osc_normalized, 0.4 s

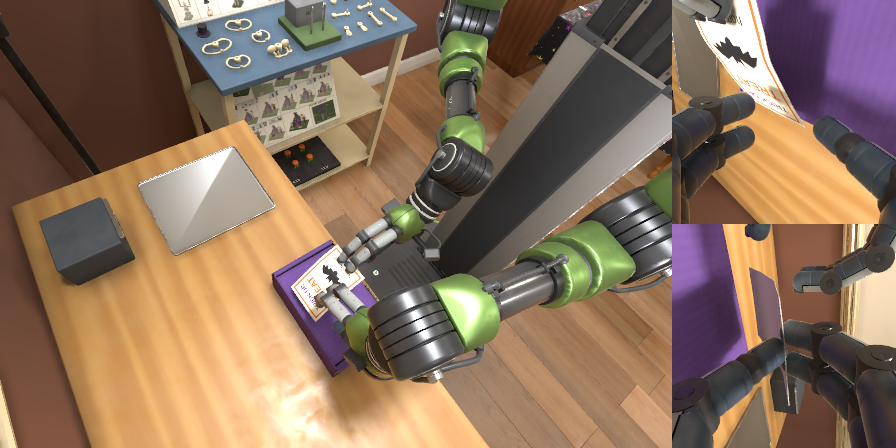R 468 -19 932, 97 2 -26, 26 1 97, 0, tips 0 -7 145, 12 6 146, -12 6 147. L 537 37 922, 2 -67 -74, -2 74 -67, 36, tips 0 27 146, 12 -26 146, -12 -26 146. Base. Camera 680 145 1486, -36 -37 -86, -82 56 11

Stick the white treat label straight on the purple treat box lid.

[-0.012, 0.002, -0.176, -0.004, 0.101, 0.006, 1.00, 0.000, 0.000, 0.000, 0.000, 0.000, 0.000, 0.000, 0.000, 0.000, 0.001, -0.003, 0.001, 0.000, 0.000, 0.000, 0.43, 0.000, 0.000, 0.000, 0.000, 0.000, 0.000, 0.000, 0.000, 0.000, 0.000, 0.000, 0.000]
